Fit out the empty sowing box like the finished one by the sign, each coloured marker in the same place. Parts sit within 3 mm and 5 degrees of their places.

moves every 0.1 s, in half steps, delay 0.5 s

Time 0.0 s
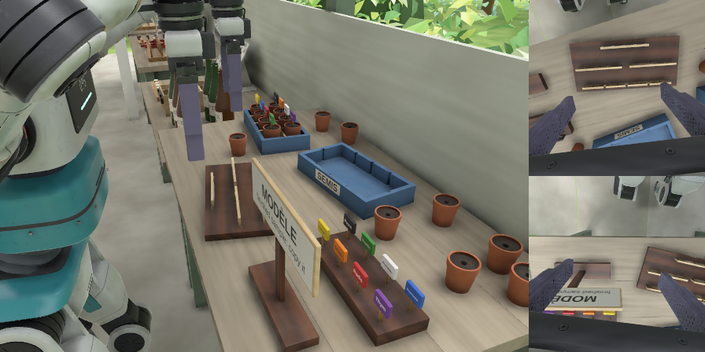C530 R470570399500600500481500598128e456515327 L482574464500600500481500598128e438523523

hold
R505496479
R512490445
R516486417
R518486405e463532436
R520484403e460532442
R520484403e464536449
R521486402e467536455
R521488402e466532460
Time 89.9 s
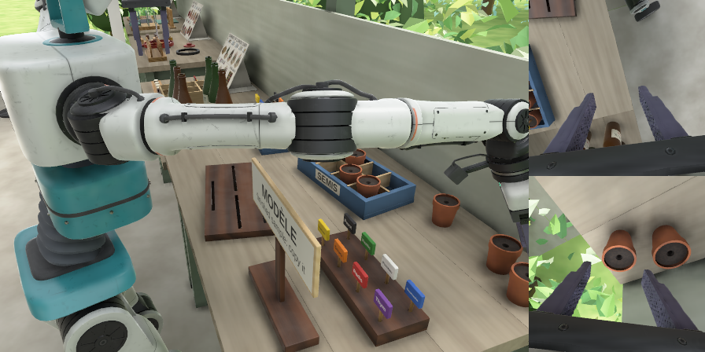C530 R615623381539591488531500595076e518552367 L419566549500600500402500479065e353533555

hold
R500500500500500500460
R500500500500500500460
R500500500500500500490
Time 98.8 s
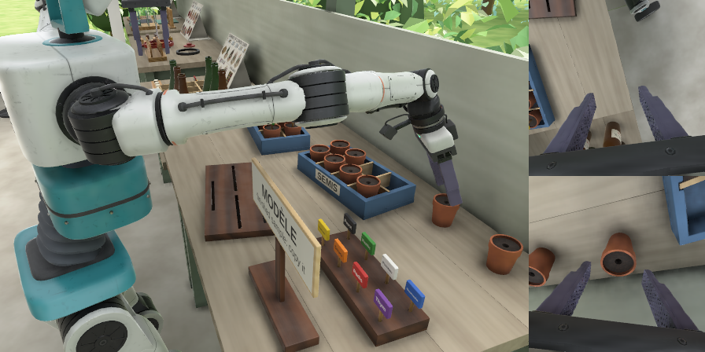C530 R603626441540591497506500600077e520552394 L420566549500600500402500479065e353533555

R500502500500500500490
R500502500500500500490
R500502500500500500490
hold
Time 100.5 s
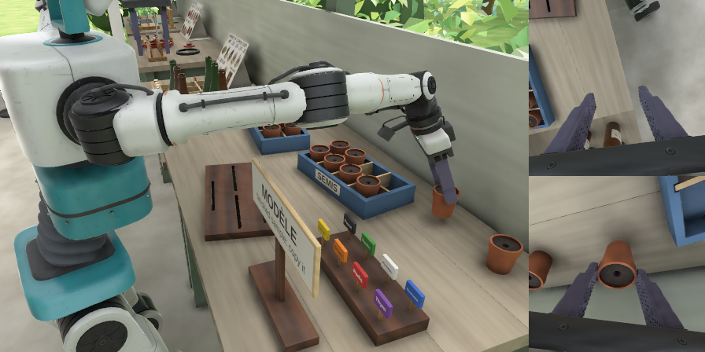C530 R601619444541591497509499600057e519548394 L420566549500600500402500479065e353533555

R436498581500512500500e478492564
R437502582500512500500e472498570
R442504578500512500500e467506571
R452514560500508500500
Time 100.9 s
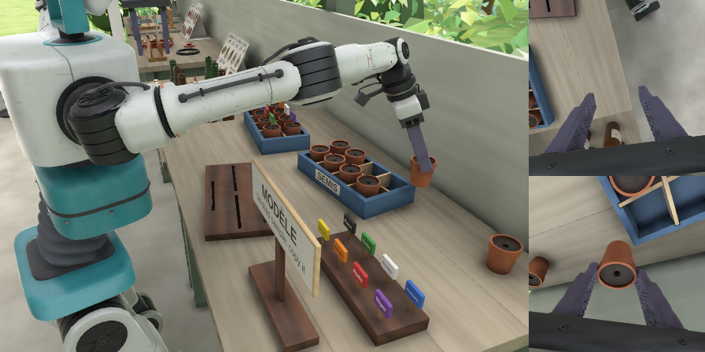C530 R588611460540591492519500598057e517543405 L420566549500600500402500479065e353533555

R469520540501506499500
R485514519
R495504507
hold
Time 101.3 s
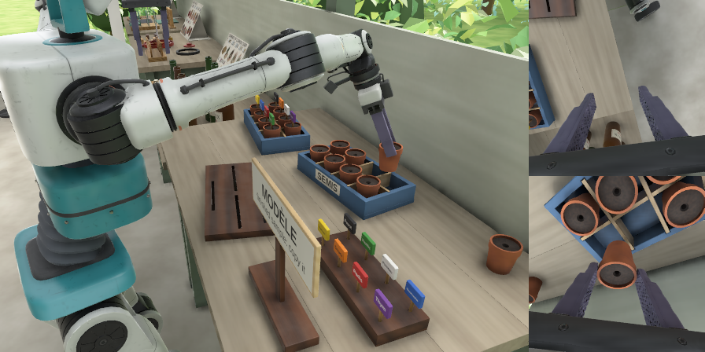C530 R574612477539591488528500596057e511543420 L419566549500600500402500479065e353533555

hold
R500518500
R501536499
R503544500
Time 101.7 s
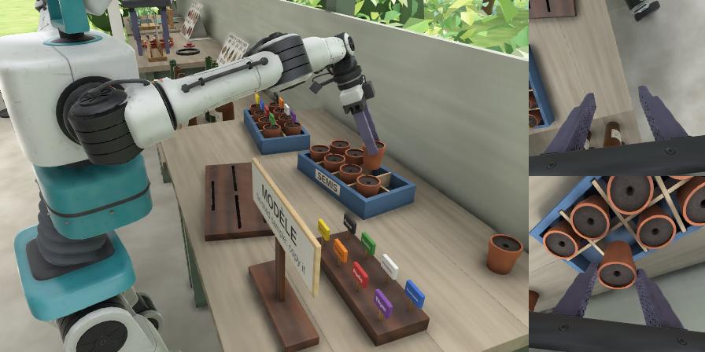C530 R570614483539591488531500595057e508545425 L420566549500600500402500479065e353533555

R500544500
R500536500
R500526500
R500514500
R500506500
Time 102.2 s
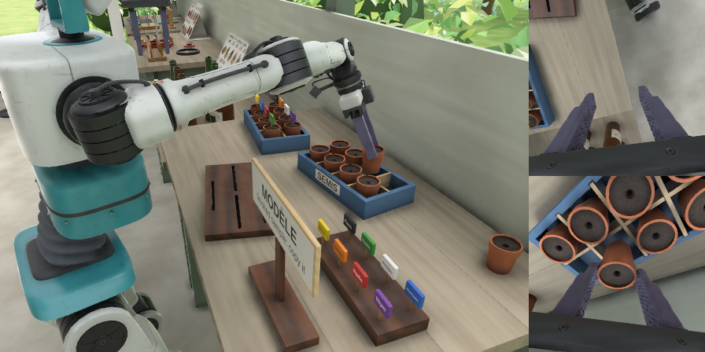C530 R570620483539591488530500595057e509548426 L420566549500600500402500479065e353533555

hold
hold
R500502500499500499510
R500502500499500499508
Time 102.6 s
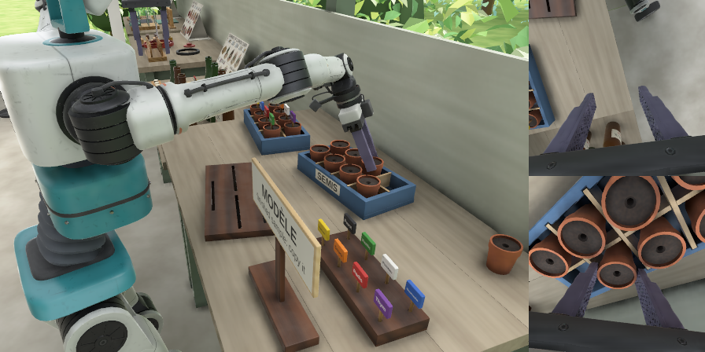C530 R570627483539591488530500595057e509552426 L420566549500600500402500479065e353533555

hold
hold
hold
hold
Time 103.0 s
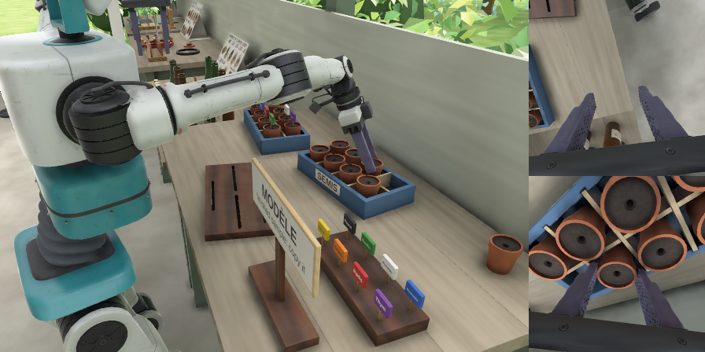C530 R570628483540591488530500595057e509552426 L419566549500600500402500479065e353533555

R500494500
R500474500
R503454494501500501512
R517452468501498501500
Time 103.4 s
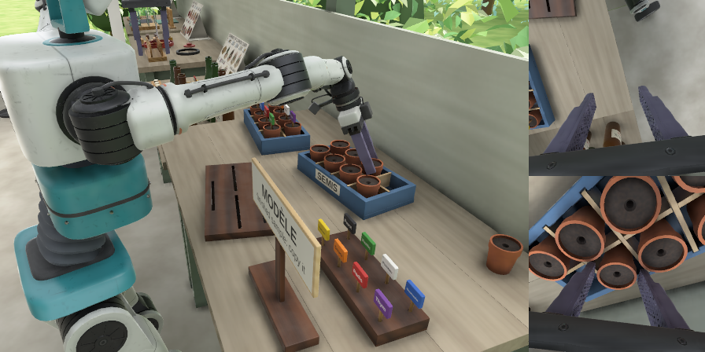C530 R570628483540591487530500595065e508552427 L419566549500600500402500479065e353533555

R532462438500494500500
R544480421500492500500
R549492414499492501500
R549498411499492501500
R548500410500492500500
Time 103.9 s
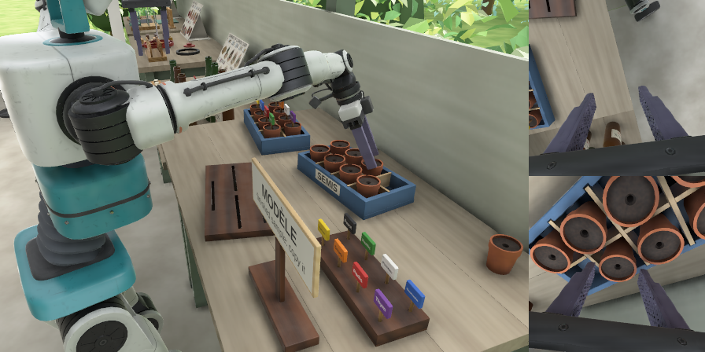C530 R571621482540591488530499595065e510547422 L419566549500600500402500479065e353533555

R548500410500494500500
R549500411500494500500
R549500414500492500500
R548498413500492500500
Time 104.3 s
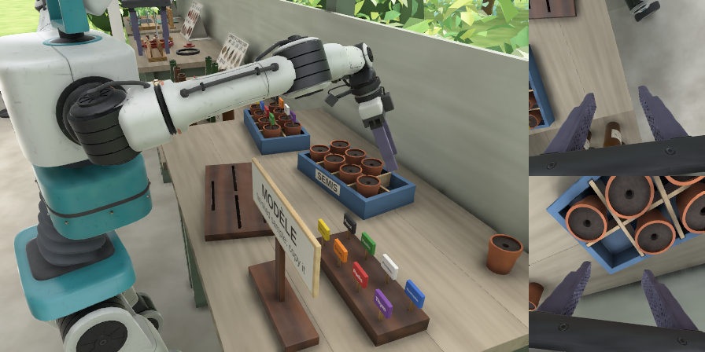C530 R581617464540591490524500597077e517543405 L420566549500600500402500479065e353533555

R549498411500492500500e501498450
R549500411500492500500e499502455
R549498411500494500500
R548500410499494501500
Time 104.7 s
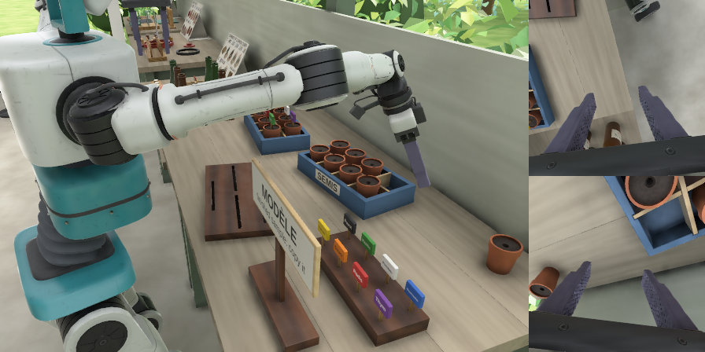C530 R592617444541591492519500598077e519544389 L419566549500600500402500479065e353533555

R548502413500492500500
R546504417500492500500
R537514434499494499500
R524520456499496499500
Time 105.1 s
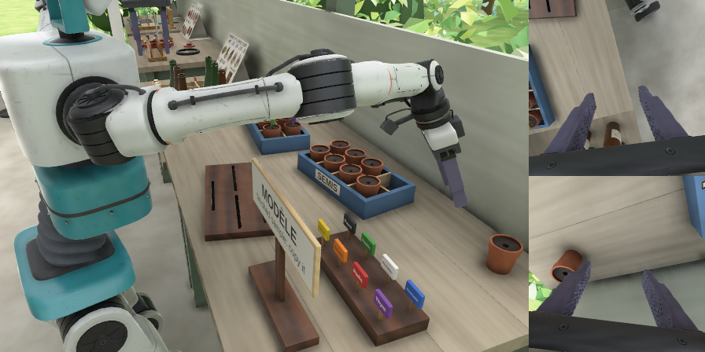C530 R603617424541591495512500599077e519545378 L419566549500600500402500479065e353533555

R512516478
hold
hold
hold
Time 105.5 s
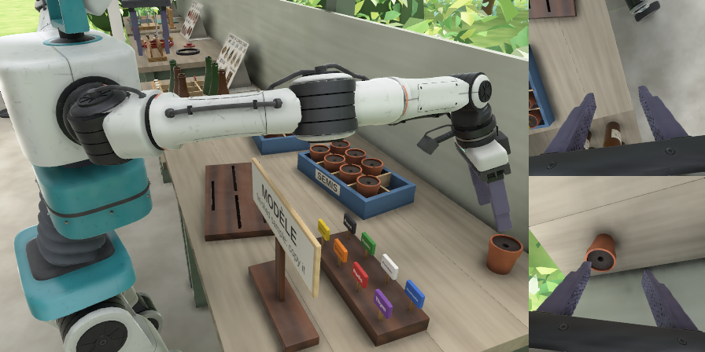C530 R613618405540591498507500600077e519549373 L419566548500600500402500479065e353533555

R501520501
R503540503
R504544502
R501538501500500500460
